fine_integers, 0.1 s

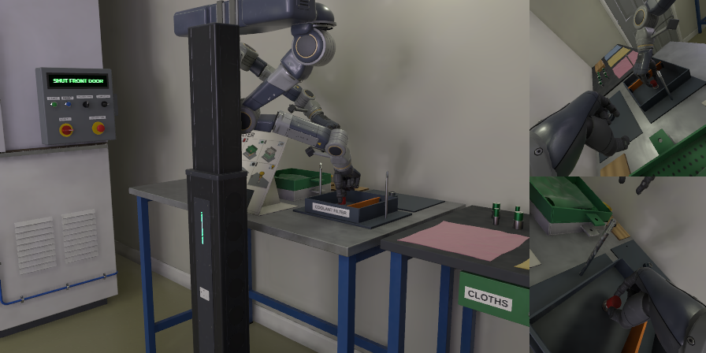R 306 -145 909, 4 4 -100, 94 34 5, 9, tips 16 30 124, 16 63 125, 6 45 63, -10 42 56, -22 42 51. L 455 42 1052, -2 -18 -98, 8 98 -18, 26, tips 15 -19 124, 15 -75 125, 7 -44 74, -10 -40 66, -22 -39 60. Base. Camera -994 -1153 1270, 67 72 -17, 73 -68 -1
30610,-14457,90919,17953,25699,848,946,1552,2965,12387,1555,6338,12519,645,4485,6300,-1002,4209,5602,-2187,4167,5093,45534,4171,105250,-1299,-31173,2790,2598,1470,-1862,12429,1505,-7537,12528,659,-4384,7413,-1000,-4017,6593,-2158,-3890,5963,0,0,0

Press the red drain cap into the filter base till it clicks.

30580,-14518,90499,17911,25651,1104,0,1731,4542,11915,1816,4692,11981,644,4488,6293,-1051,4161,5664,-2138,4126,5151,45531,4178,105244,-1300,-31170,2790,2621,1477,-1898,12433,1510,-7567,12524,660,-4386,7425,-1001,-4016,6601,-2105,-3898,5907,3,-10,0
